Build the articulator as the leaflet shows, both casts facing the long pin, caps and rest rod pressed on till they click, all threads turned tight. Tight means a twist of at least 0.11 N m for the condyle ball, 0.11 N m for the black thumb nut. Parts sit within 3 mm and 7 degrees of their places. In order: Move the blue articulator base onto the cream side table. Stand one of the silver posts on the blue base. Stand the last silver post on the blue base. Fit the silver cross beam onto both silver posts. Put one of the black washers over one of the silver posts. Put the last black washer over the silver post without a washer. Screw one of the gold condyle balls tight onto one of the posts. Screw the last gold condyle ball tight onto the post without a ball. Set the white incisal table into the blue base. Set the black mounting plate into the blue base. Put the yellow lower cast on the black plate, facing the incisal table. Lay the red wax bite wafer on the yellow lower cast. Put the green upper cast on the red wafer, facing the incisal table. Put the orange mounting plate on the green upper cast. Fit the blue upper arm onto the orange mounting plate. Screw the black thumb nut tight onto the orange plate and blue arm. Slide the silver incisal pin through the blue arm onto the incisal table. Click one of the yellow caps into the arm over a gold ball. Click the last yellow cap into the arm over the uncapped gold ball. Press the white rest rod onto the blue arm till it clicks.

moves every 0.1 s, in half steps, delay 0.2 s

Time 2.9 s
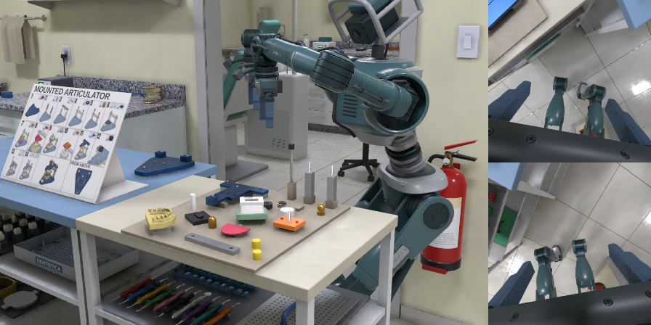C515 R505575705499600500488500599110e525533777 L513578642500600500488500599110e550534578

hold
R500496500 L500496500
R500488500e500488500 L500488500e500488500
R500474500e500472500 L500474500e500472500
R500462500e500460500 L500462500e500460500
R500452500e500456500 L500452500e500456500
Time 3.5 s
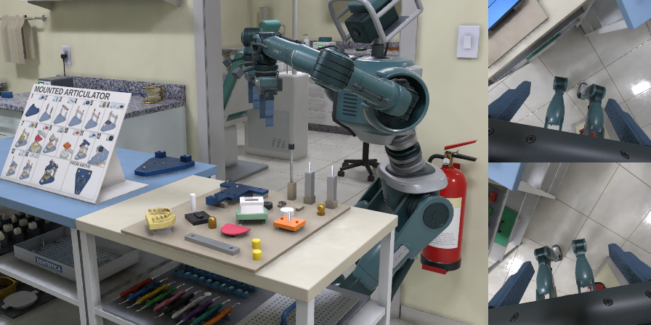C515 R505573705499600500488500599110e525532777 L513576642500600500488500599110e550533578

R500446500e501454498 L500446500e499454502
R500452500e501456498 L500452500e499456502
R500458500e500458500 L500458500e500458500
R500456500e500458500 L500458500e500456500
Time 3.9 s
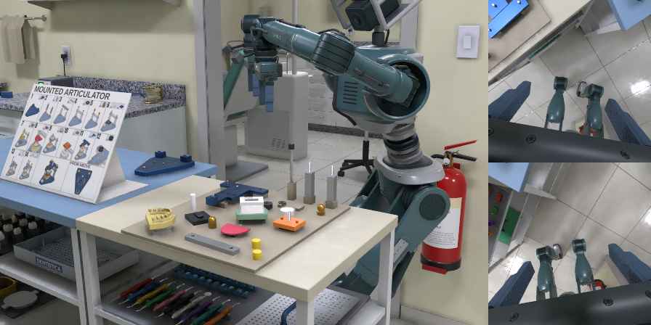C515 R505563705499600500488500599110e525523777 L513565642500600500488500599110e550524578

R500456500e500456500 L500456500e500456500
R500458500e500456500 L500456500e500456500
R500460500e500458500 L500458500e500458500
R500458500e500458500 L500460500e500458500
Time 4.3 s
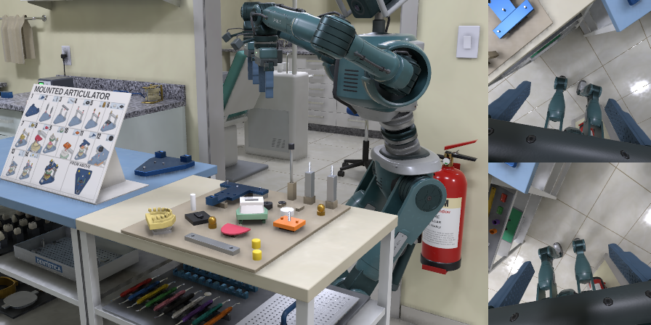C515 R505554705499600500488500599110e525513777 L513556642500600500488500599110e550515578

R500458500e500458500 L500458500e500458500
R500458500e500458500 L500458500e500458500
R500460500e500458500 L500460500e500460500
R500460500e500458500 L500460500e500460500
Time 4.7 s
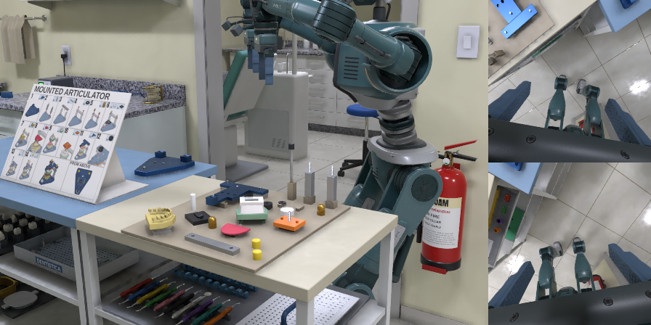C515 R505545705499600500488500599110e526504777 L513547642500600500488500599110e550505578

R500464500e500462500 L500464500e500462500
R500472500e498466501 L500474500e499466498
R500486500e498480501 L500486500e499478498
hold
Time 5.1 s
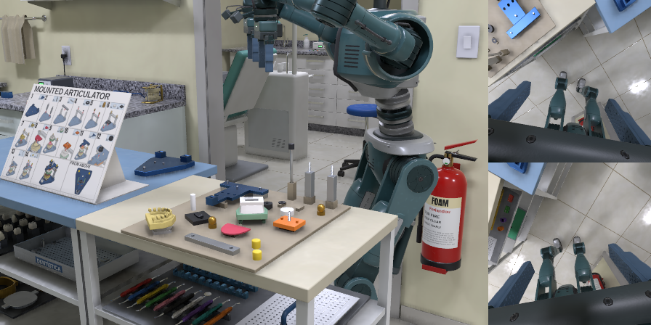C515 R505536705499600500488500599110e526495777 L513539642500600500488500599110e550497578

hold
hold
hold
hold
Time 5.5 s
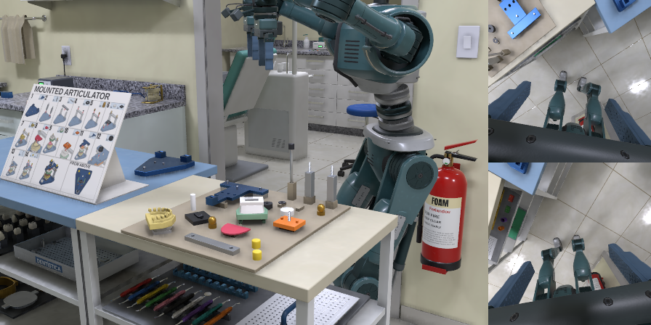C515 R505536705499600500488500599110e525493777 L513538642500600500488500599110e550494578

B505500499
B517500498
B532500495
B546499493
B554499492
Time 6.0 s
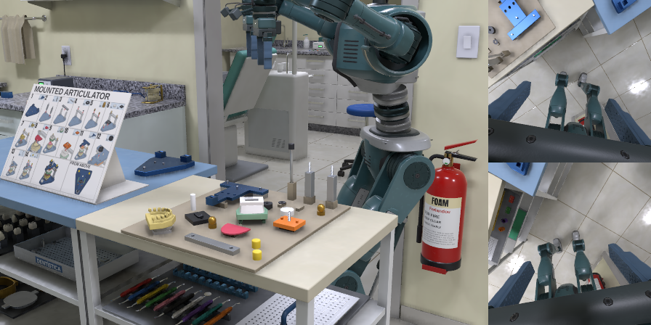C515 R503535705499600500488500599110e523493777 L511538643499600500488500599110e547494578

B557499492
B553499492
B544499493
B530499495
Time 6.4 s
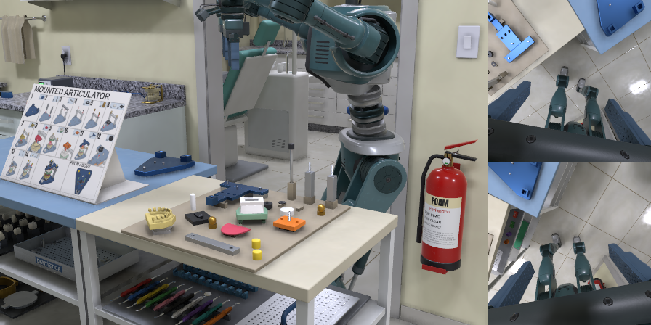C515 R481536706499600500491500600110e503493777 L487538642500600500490500600110e523494577

B514500498
hold
hold
hold
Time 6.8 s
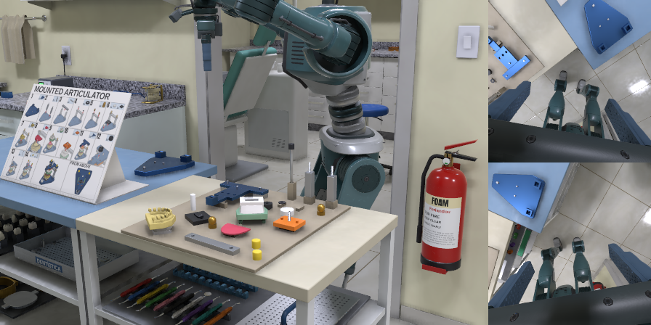C515 R467536706500600500492500600110e490493777 L472538643500600500492500600110e507494577

hold
hold
hold
hold
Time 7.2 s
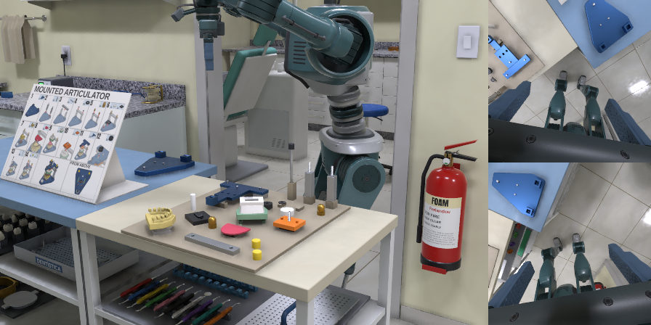C515 R468536706499600500492500600110e491493777 L473538643500600500492500600110e508494577

hold
L486496483509492499500
L471492466517484499500
L460488452523476499500
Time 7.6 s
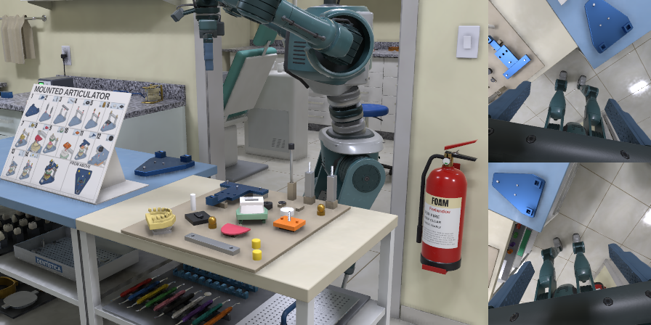C515 R468535706499600500492500600110e491493777 L473538643500600500492500600110e508494577

L456486447526474497500
L454486444528474498500
L454484444528472498500
L452484444528472498500
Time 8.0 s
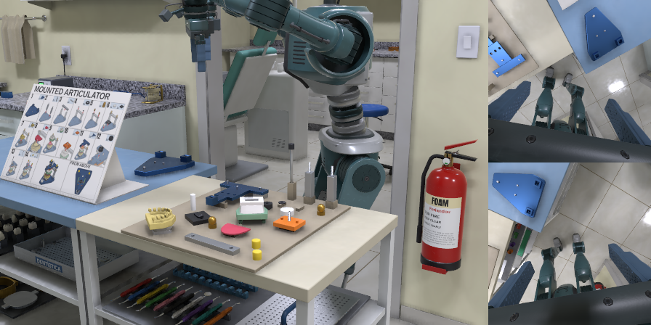C515 R468535706499600500492500600110e491493777 L465536634500599515476485596110e513499570

L452484444526472497500
L452484445526472497500
L452482445527474500500
L451484443528474498500e511508491
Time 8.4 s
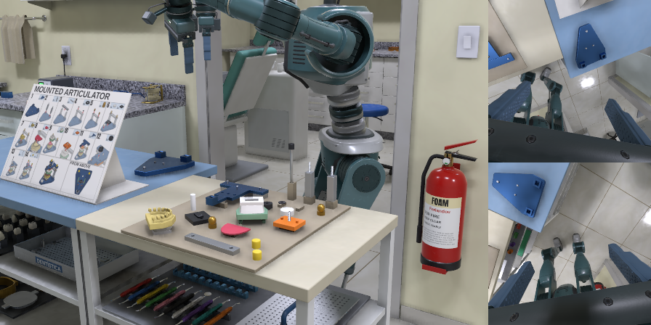C515 R468535706499600500492500600110e491493777 L455532621497594535457467584110e518504564

L451484443528472498500
L451482443528472498500
L451482443528472498500
L449482442526472497500
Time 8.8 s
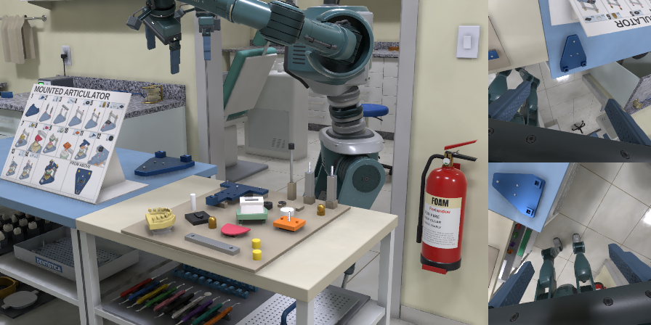C515 R468535706499600500492500600110e491493777 L445529609489585552441452565110e520506562

L451482443525474499500
L451482443527474500500
L451484443528472498500
L454484446524474497500
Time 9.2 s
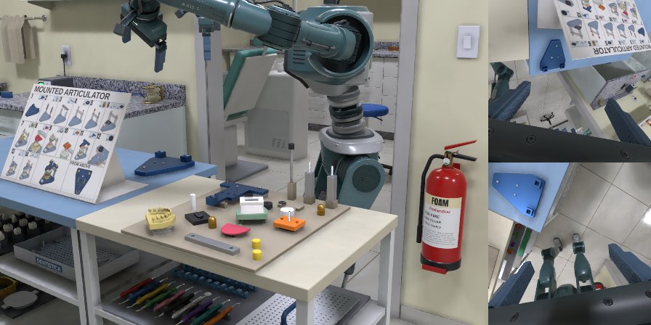C515 R468535706499600500492500600110e491493777 L434525597479573565429443542110e517508563

L462488455520480498500
L479492475510488501500
L492496493504496501500
hold
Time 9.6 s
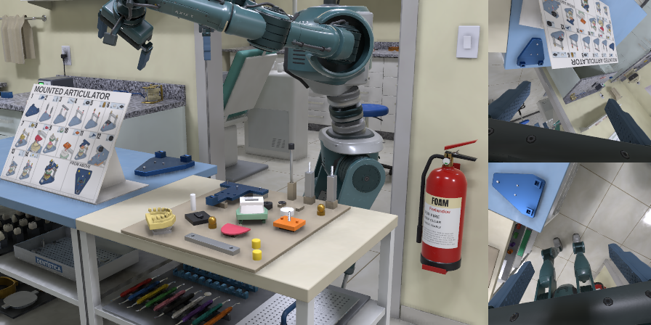C515 R468535706499600500492500600110e491493777 L425522586468561572423439517110e512509567

hold
L513506519494500498460
L529514542489500496460
L546520567483502493460e554500460
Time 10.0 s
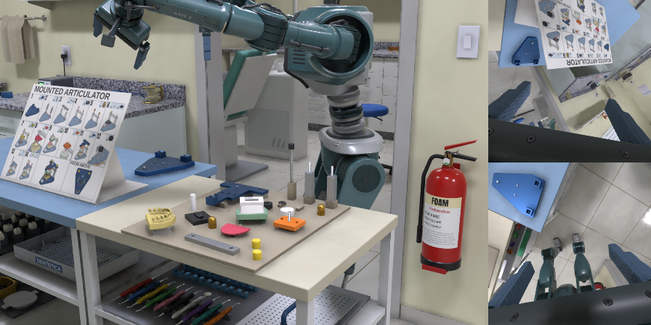C515 R468535706499600500492500600110e491493777 L424521585466560573423438515110e511509568

L558524583480502492460
L562526592480504492466
L560528592478504491500
L556534590478504489500
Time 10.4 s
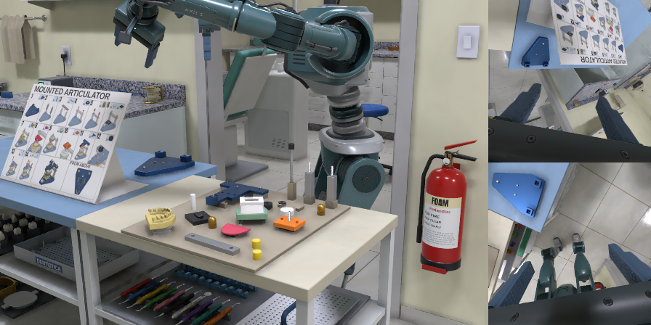C515 R468535706499600500492500600110e491493777 L432525598469569566421443522077e521510560

L553538594478504491500
L545544591478504491500e486484510
L535554590478504491500e473484519
L523564589480504492500e460486529
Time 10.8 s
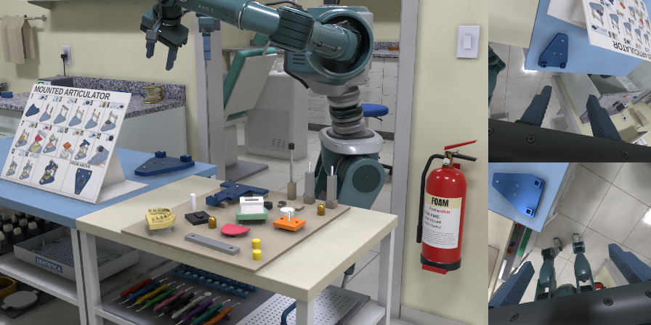C515 R468535706499600500492500600110e491493777 L444532617475580554418453533052e524509559

L512572583480504490500
L496578574478502489500
L482586566478502491500
L468592555480504492500
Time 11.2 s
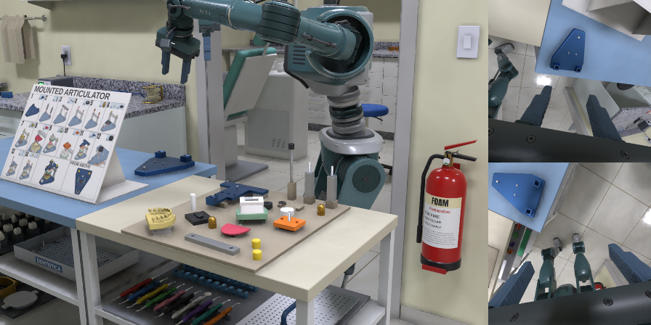C515 R468536706499600500492500600110e491493777 L450545636482590541416465542052e516506565

L461594546480504492500e434514572
L455594543480502492500e435516583
L456592541477502493500
L456594541477504493500
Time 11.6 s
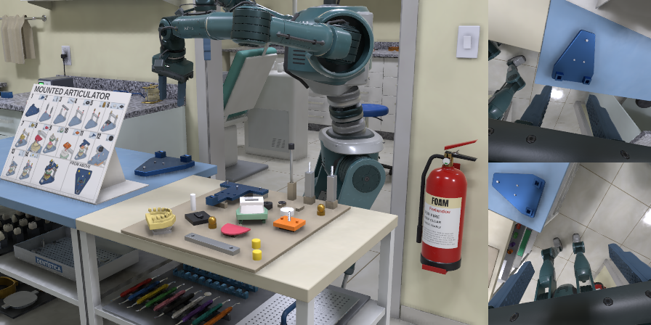C515 R468535706499600500492500600110e491493777 L444565649490596526415478548052e501508579

L457596537480504492500
L461600530480502492500
L470598524479502494500
L481586515487502496500
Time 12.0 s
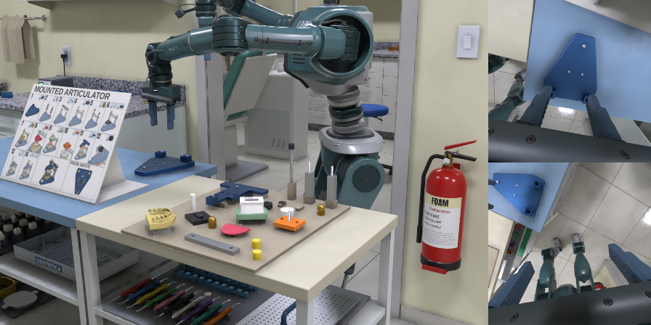C515 R468535706499600500492500600110e491493777 L435585657497599510415492553052e489515599

L489566507494500498500e493536542
L496536501498500501500
hold
hold
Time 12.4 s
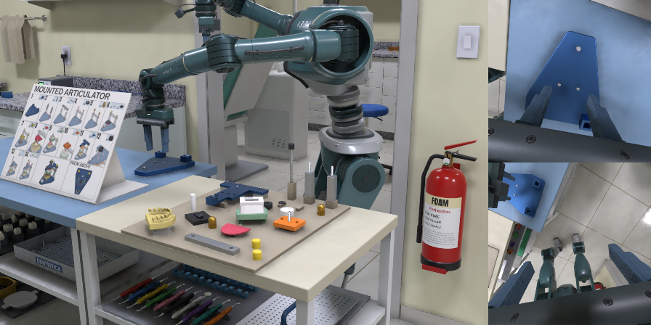C515 R468535706499600500492500600110e491493777 L431603661501600500416501554052e485526615

hold
L499518496
L500534492
L502536494
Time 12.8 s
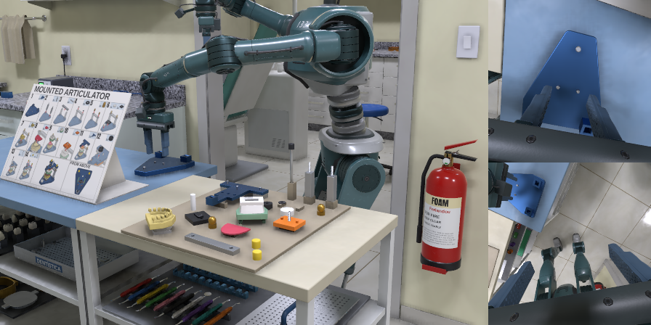C515 R468535706499600500492500600110e491493777 L431605661500600499416501554052e485526615

L499526498499500502500
L500514500
hold
L500500500
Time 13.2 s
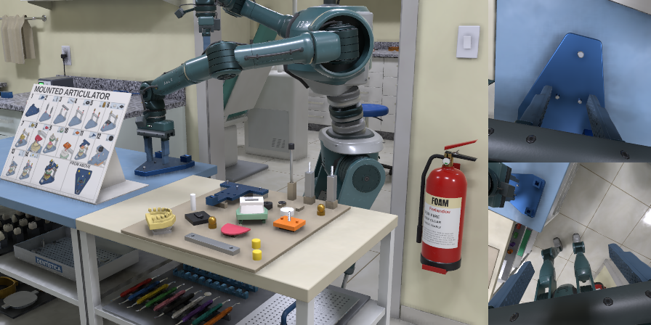C515 R468535706499600500492500600110e491493777 L431611660500600499416500554052e486530616

L500500500500500500460
L499500502500500500460
L500500500500500500460
L500500500500500500460
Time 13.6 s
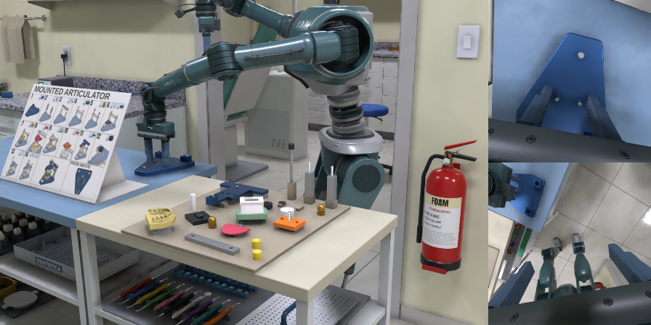C515 R468535706499600500492500600110e491493777 L431612660499600499416500554047e486531616

hold
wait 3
L500490500
L503480497
L510464482
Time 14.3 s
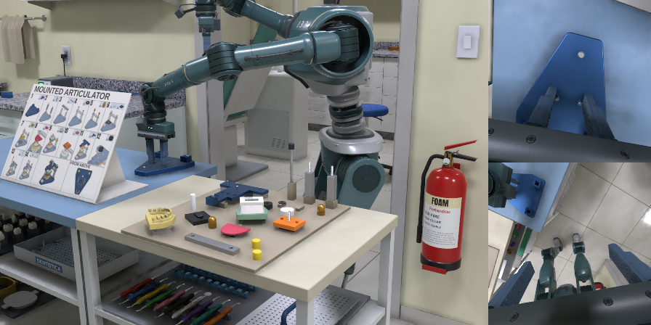C515 R468535706499600500492500600110e491493777 L431612660499600499416500554040e486531616

L522454463500502500500
L535462440e515456423
L549472421502502499500
L555482410
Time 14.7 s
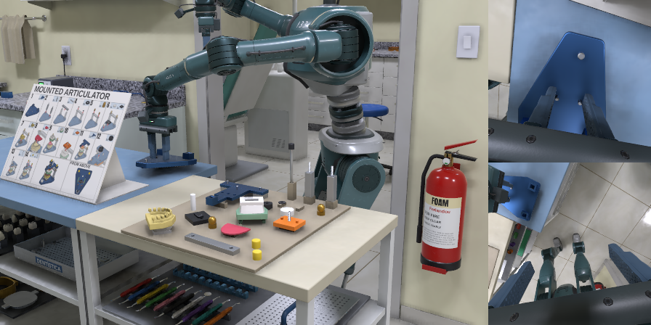C515 R468535706500600500492500600110e491493777 L434606655499600498417500555040e486527609

L557490409501502498500
L555494410
L554496412501502498500e552486420
L555498410e557486423
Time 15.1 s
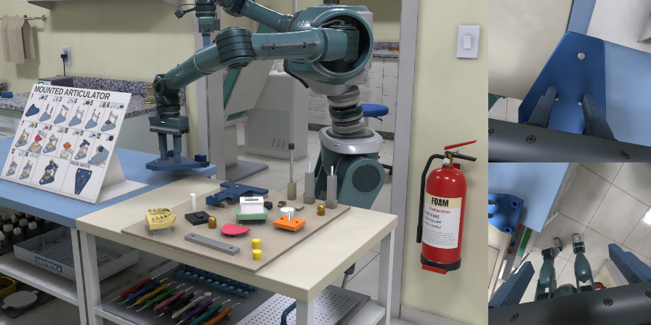C515 R468535706499600500492500600110e491493777 L446604636499600499417500556040e493520589

L551502415501502498500e559492430
L541510433e547500450
L527518458e530506470
L512522481e509510490
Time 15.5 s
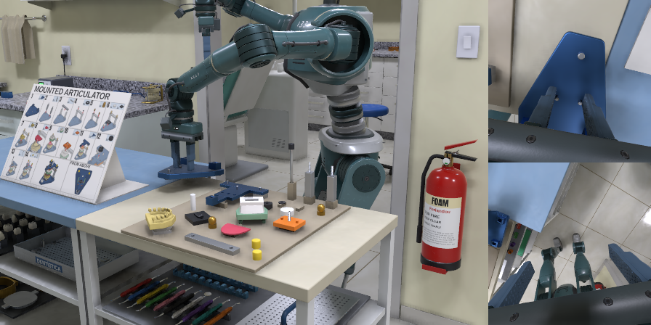C515 R468535706499600500492500600110e491493777 L457605617500600499418501558040e505518572

L504522495e503512497
L500518500502502501500e498512501
L502512501e497508503
L502504501e497502503
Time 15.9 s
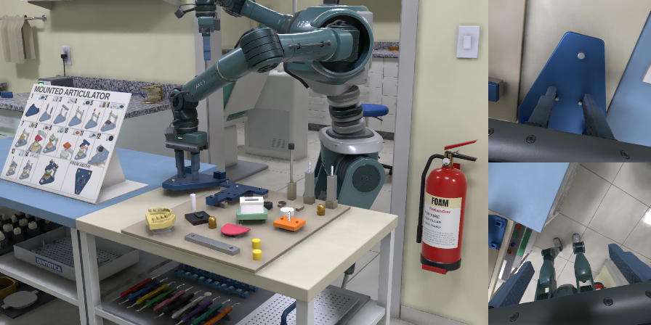C515 R468536706499600500492500600110e491493777 L459610613500600499418501558040e509521569

L501500502e498500501
L501498502e498500501
Le498500501
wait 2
L502502501500500500510
hold
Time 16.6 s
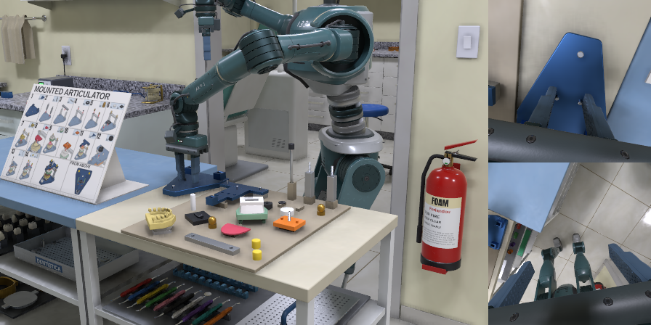C515 R468535706499600500492500600110e491493777 L459612613500600499419500558039e508521569

hold
hold
hold
hold
hold
